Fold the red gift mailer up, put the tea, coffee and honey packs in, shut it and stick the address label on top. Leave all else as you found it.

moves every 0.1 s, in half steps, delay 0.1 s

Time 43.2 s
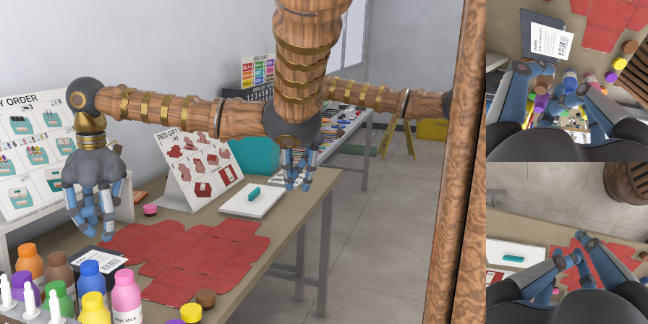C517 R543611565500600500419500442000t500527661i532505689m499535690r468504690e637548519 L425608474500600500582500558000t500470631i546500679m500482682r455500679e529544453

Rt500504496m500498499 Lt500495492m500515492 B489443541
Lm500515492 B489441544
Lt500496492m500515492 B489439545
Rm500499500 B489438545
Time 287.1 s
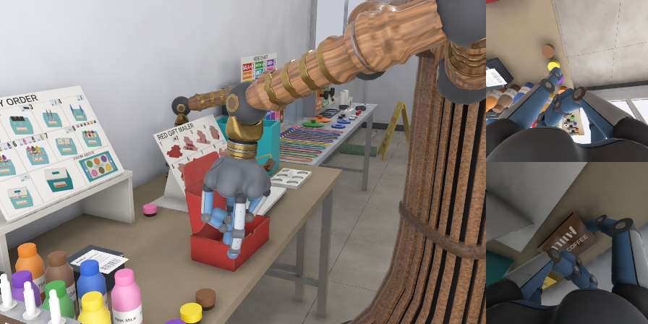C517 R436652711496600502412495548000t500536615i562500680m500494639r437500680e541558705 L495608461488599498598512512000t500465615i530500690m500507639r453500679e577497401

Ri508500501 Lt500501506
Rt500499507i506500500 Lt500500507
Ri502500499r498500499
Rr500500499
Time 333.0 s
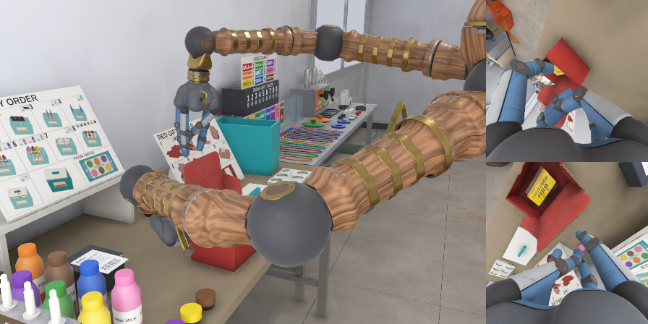C517 R467584559491599505412490547000t500529660i533506690m499536690r467504690e568515602 L474629507534569564468572439000t500466616i547500679m500507640r453500679e517564383

Rt500501499 L506500504t500500505
R506508500m500498500 L516510524t500500506
R510518498 L529522547
R510524498 L532526556e490516534
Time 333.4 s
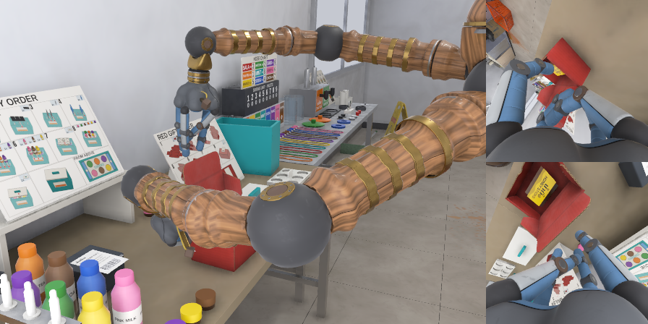C517 R467585559491599505412490547000t500528660i532506690m499537690r468504690e568516603 L476630511535569563468572439000t500465616i547500679m500507639r453500679e516566386

R509524496500500500500 L527522548e490510530
R509524496 L520522529t500501504
R509522496 L511522511
R507512497 L503514503
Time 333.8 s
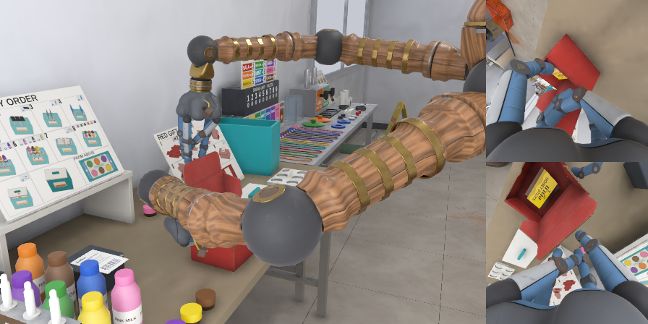C517 R469591558491599505412490547000t500528660i532506690m499537690r468504690e568519604 L481636519534569563468572439000t500465616i547499679m500506639r453499678e516569390

Li500503500r499503501
R503500501 Lt500500505i501507501r499507501
Lt500500506i501510501r499511501
Li501511501r498511502
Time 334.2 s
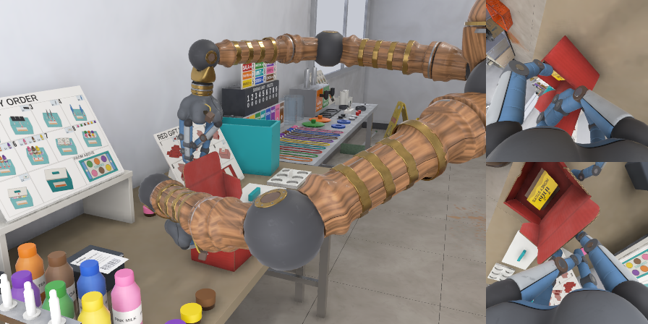C517 R469592558491599505412490547000t500528660i532506690m499537690r468504690e568519604 L480636519534569564468573439000t500465615i547497678m500507639r453497678e516569390

Li501511502r498511502
R515498494 Li500511502r497511502
R540494482
R560492473e518488525
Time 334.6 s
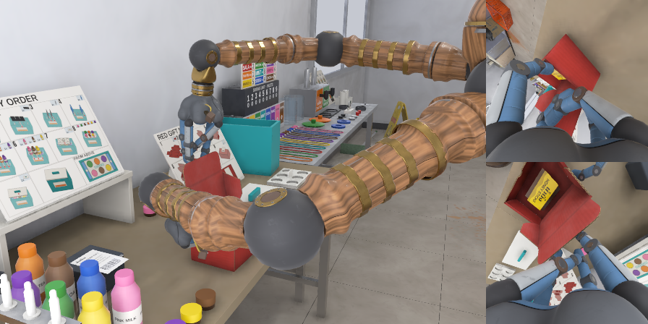C517 R471592557491599505412490547000t500528660i532506690m499537690r468504690e570519606 L480636519535569564468573440000t500465616i547499679m500506640r454499679e516569390

R567490468e518486523
R565494469e517492521
R563502469m500497500r500499500e513496517
R562510467
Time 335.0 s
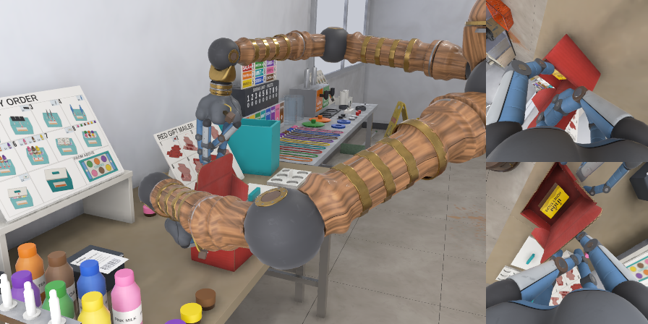C517 R485591550490599506412489547000t500528660i532506690m499537690r468505690e574516612 L481635519535568564468573440000t500465616i547500680m500506639r454500679e516569390

R562516467m500495499r500498500
R559522469t500502498m500495499
R552524474m500496499e505512509
R540522480m500495499e501506502
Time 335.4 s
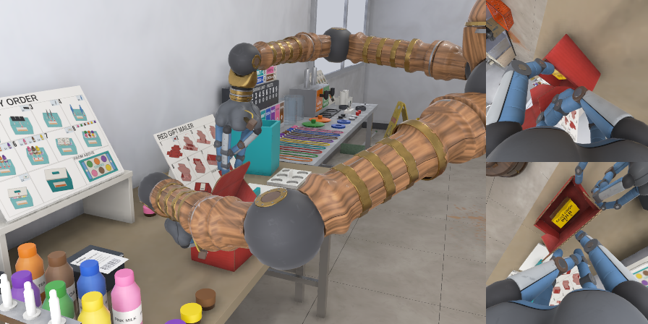C517 R498595543490599506412489547000t500528660i532506690m499537691r467505690e576518615 L480635519535568564468573440000t500465616i547500680m500506640r454500679e516569390

R527514487r501497499
R517508494m500496499
Rt500501498r501496499
Rr501496500
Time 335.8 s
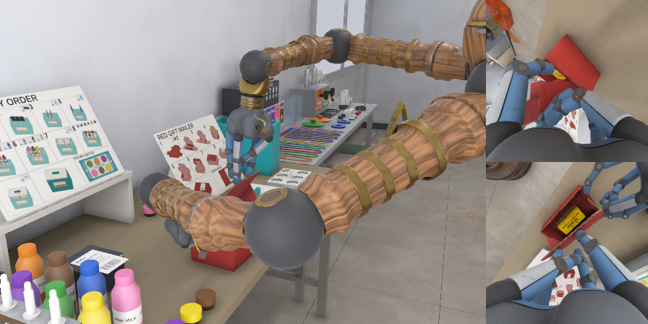C517 R503598540491599506412489547000t500528660i532506690m499537691r468505689e577518615 L480635519535568564468573440000t500465616i547500680m500506640r454500679e516569390

Rt500500499r500496500
hold
R511508496r502497500
R531526486r503497499
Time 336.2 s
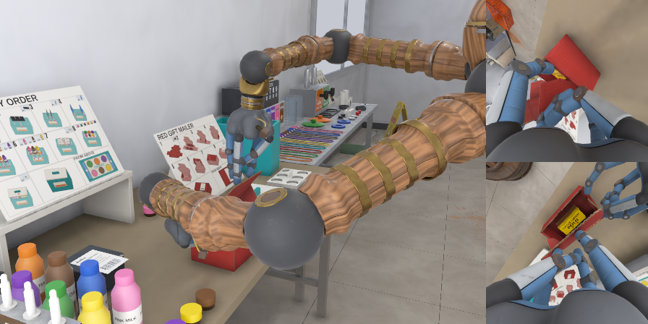C517 R503598540491599505412489547000t500527660i532506690m499536690r468503689e577518615 L480635519535568564468573440000t500465615i547500680m500506639r454500679e516569390

R545544478500502500500r503497500
R548552475r501498500
R545554476r501498500e497524499 L500506494
R538558481r499498501 L491488478
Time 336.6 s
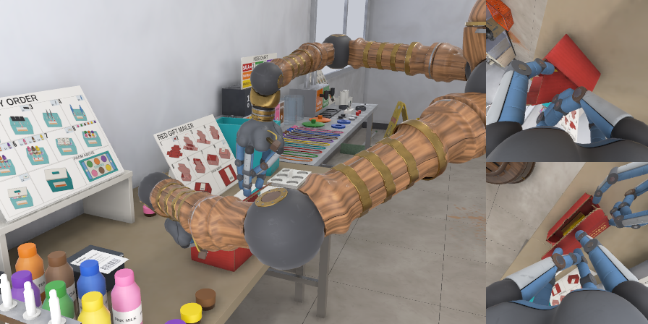C517 R512608535491599506413489547000t500527660i532506690m499536690r470503689e577524616 L480635519535568564468573440000t500465616i547500680m500506640r454500680e516569390

R533562485500500500500r498498501 L481478473494494500500
R531562486501500504500 L475474486486484497500i500492498r501492498e484454502
R529564487503500507500r501499499 L477480500478478493500
R517542494503500507500m500497500r501500499 L484488504483484494500r501493499
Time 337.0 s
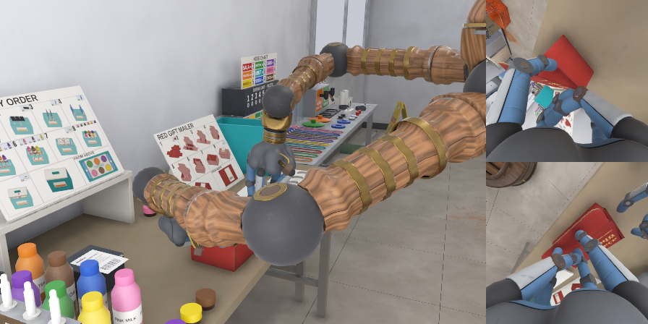C517 R518621532489599507413487547000t500527660i532506690m499536690r469502690e576531616 L476632515531572561474569432000t500465615i547504680m500507639r452504679e513561389

R508516499t500502499m500496499r497500500
Ri502499500m500496499r496501501 L502498499t500501505
Ri503499500m500497499r498501501 Lt500501504
R504500500t500500499i501500500r498501501 L503498501
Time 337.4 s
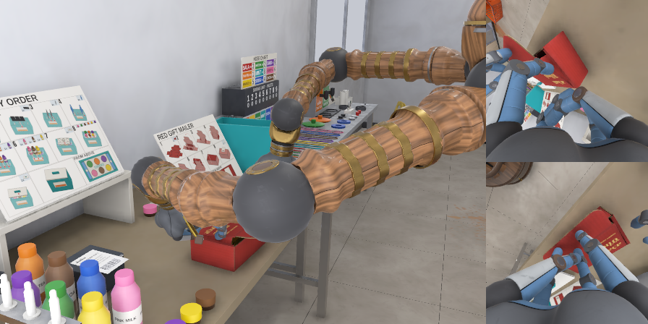C517 R519625531487599508413485547000t500527661i532505690m499535690r469502689e576532615 L474631515530575559479565427000t500465615i547500679m500506640r452500679e512559389

R506510500501500502500t500500499r499501500 L497496503496496500500t500501505
R506522498501500504500t500502498i499500500r499501500 L493492503493492498500t500500506
R506526498502500506500t500503497i498500500 L493490503490492497500m500507490
R507524497500500506500 L490492502489490498500
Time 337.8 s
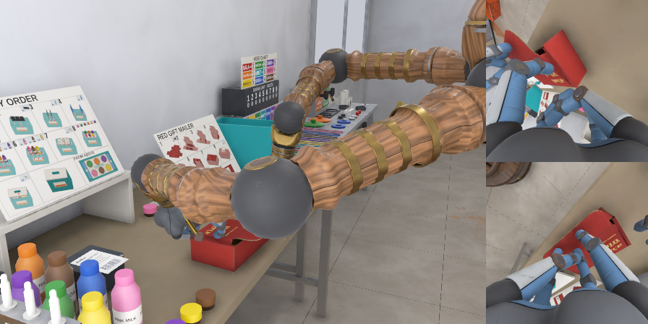C517 R520629531485599509413483547000t500527660i532505690m499535690r468504690e576534615 L473631515529577557483563424000t500465615i547500679m500507639r452500679e511556391

R506514500 L482490505483484496500
R504504500r501499500 L476488505478478493500
L474486506476474492500t500501505e473450542
L474486506475474490500t500501504e474450549
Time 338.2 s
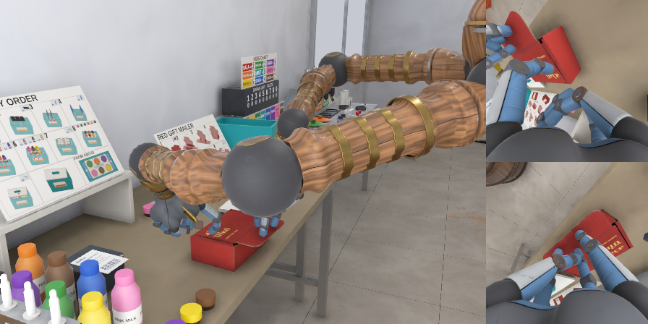C517 R520631530483598509414481547000t500528660i532505690m499536690r468504690e576536615 L468629516525583550496552415000t500465616i547500679m500507640r452500679e507547396

L474486506477476490500e478456549
Rr500498500 L472486506476476492500t500501505
L472486506476474492500t500500506
L476488509476474492500
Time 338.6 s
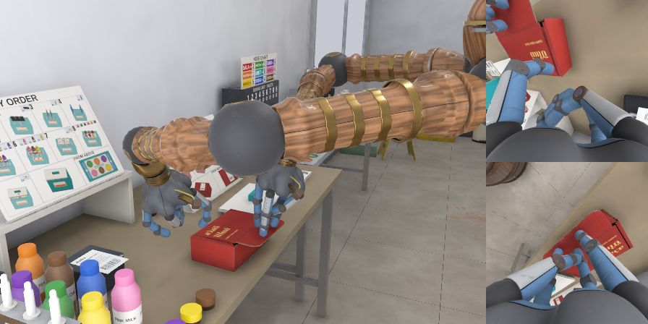C517 R520631530483598509414481547000t500528660i531505690m499536690r468504690e576536615 L461627517523589539517536408000t500466615i547500679m500507639r452500679e502537406

Rm500498500 L486490518476474494500
L498492533477472496500m500507490
Re499504498 L509496546478472498500e487470573
Rm500496499 L517498556478472500500t500501505e490470579
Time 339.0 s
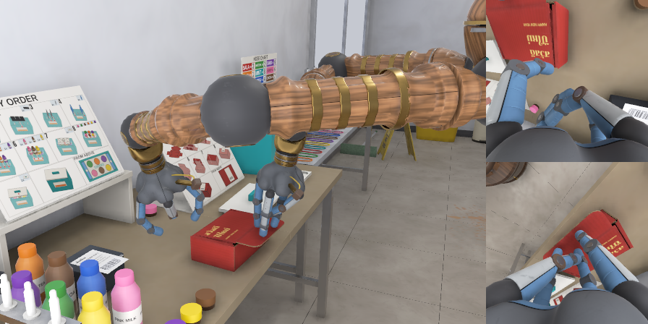C517 R520631530483598509414481547000t500528660i531505690m499537691r468503690e576536615 L458625521521594527538518409000t500465615i547500678m500507640r452500679e499530419

L522500558478470500500t500501504e493478582
L522502558481470501500e496482583
L522502558481470501500t500501505e499486586
Rr499500499 L522500558481470501500t500500506e502490589
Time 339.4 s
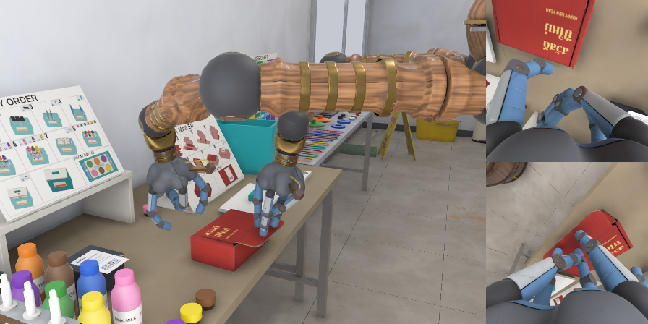C517 R520631530483598509414481547000t500528660i531505690m499536690r468503690e576536615 L462626533516597517557505418000t500466615i547500678m500507639r452500679e498525436

L528504556481470501500t500500507e506494588
L535510553482470503500e509494584
Rt500502498r499500500 L542512548481470505500e512492581
Rr497500501 L550516541483470506500e512494570
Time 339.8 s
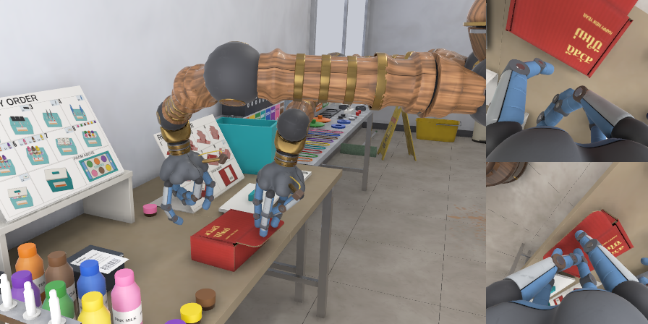C517 R520631531483598509414481547000t500528660i531505690m499536690r468503689e576536615 L468628545513599506575494434000t500465615i547500678m500507639r452500679e500521453

Ri501500500m500498499 L550516536485472506500t500501505e514498563
L541512529487478505500t500501504
L528510522491484504500
Rm500499500r499501501 L518506512495490504500t500501505
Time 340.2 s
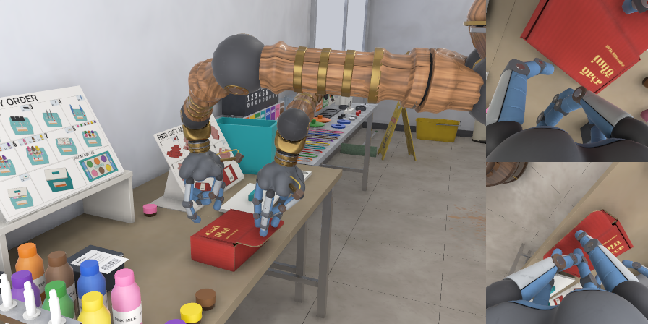C517 R521631531483598509414481547000t500528659i532505690m499535690r466503689e576536615 L477632552509600497586491450000t500465615i547500678m500507640r452500679e502520464

Rt500495504 Lt500500506
Rt500502498m500495499r502501500 L504498500500500500500t500500507
Rm500499500r503500499
Rm500499500r504500499
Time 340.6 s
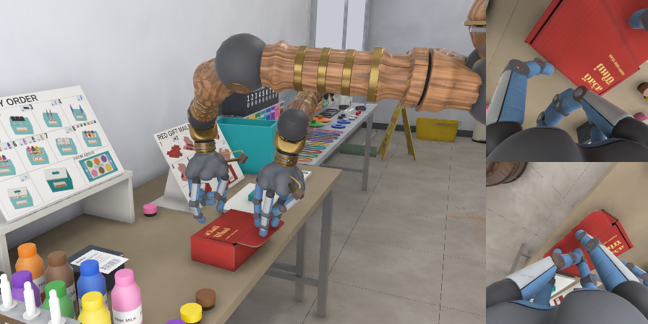C517 R521631531483598509414481547000t500527660i532506690m499535690r466504690e576536615 L478632553508600495588491453000t500465615i547500679m500507639r452500679e503520465

Rm500499500
Rm500499500 Lt500501505
Rm500498500 L501498497
R501500497
Rm500496499
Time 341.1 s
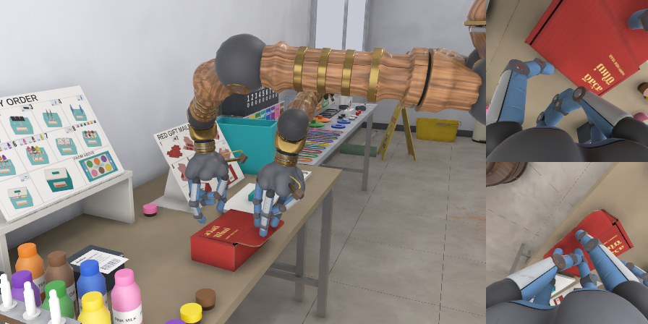C517 R521631531483598509414481547000t500528659i532506690m499537691r469504689e576536615 L478632553508600496588491453000t500465615i547500679m500507640r452500679e503520465

Rr500499500
Lt500500507
hold
Rm500498500 L504504499
L504512499
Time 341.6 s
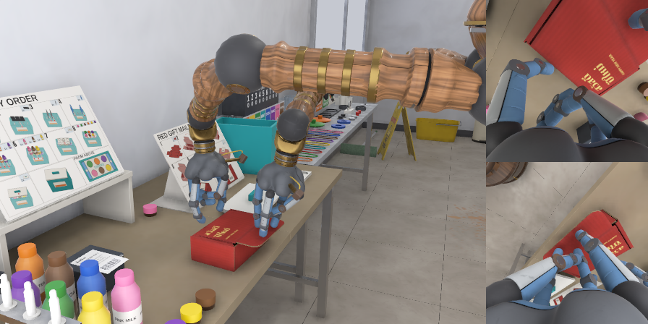C517 R520631530483598509414481547000t500528659i532506690m499536690r469504689e576536615 L478632553508600496588491453000t500465615i547500679m500507639r452500679e503520465

R504506499505500509500r499499501 L504518499t500501505
R509518496513500523500m500496499e488498485 L502516499
R513524495519500531500 L501510497
R514524492519498533500r499500500 L503504497
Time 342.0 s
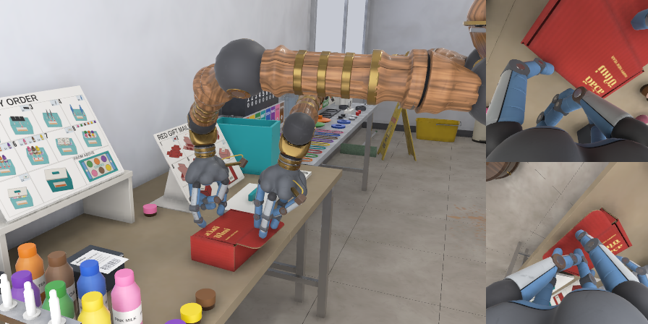C517 R521634530473595515417469545000t500528659i532506690m499536690r468503690e574536612 L478636553508600495588491453000t500465615i547500678m500507639r453501679e503522465

R512528493517498534500 Lt500501506i500500501r500498500
R512530493517500534500i500499500r499499500e477532462 Lt500500507i499500502
R509530496519500533500i500498500m500498500r497498500e473534452 Li499501502r500498501
R504530499519500531500i500497500e475532456 Li499501502
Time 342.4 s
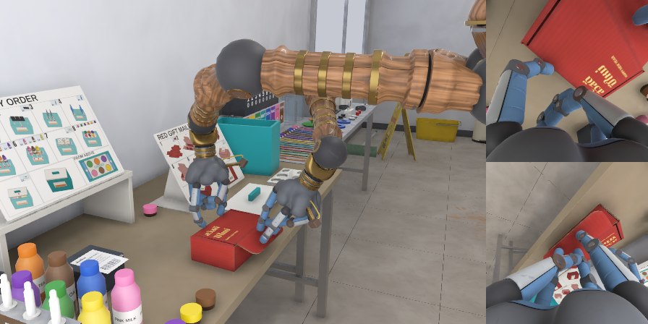C517 R522638530450582527428443539000t500528659i532508690m499536690r471505689e569541604 L478635553508600496588491453000t500465615i547500679m500507639r453499679e503522465

R498532501516500530500i500496500e478538455 Li501501501r500500501
R497532503518500530500i500495500m500496499r493499501e480542454 Lt500501505
R497530503518500530500m500497499e481542450 Li502501500m500507490r500501500
R497530503518500530500t500502498i501494500m500497499r491500501e482542447 Li502501499r499502500
